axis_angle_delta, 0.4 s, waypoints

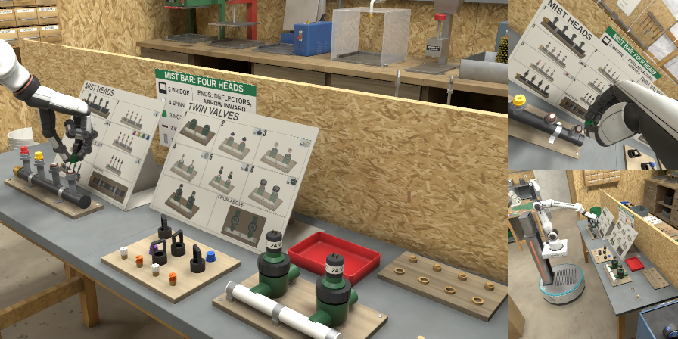R 546 56 151, 6 -3 -100, 100 4 6, 8, tips 22 52 176, 33 81 178, 9 81 178, -14 59 84, -31 58 76. Base. Camera 95 -1225 581, 59 73 -35, 77 -63 0

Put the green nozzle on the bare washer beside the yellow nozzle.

position: -2.2 7.8 -0.7; rotation: 0.23 0.01 0.97 2.6; gripper: 0.0; thumb: -0.1 0.4 -0.1; index: -0.1 -0.3 -0.1; middle: 0.0 -0.3 -0.1; ring: 0.0 0.0 0.0; little: 0.0 0.0 0.0
base: 0.0 0.0 0.0
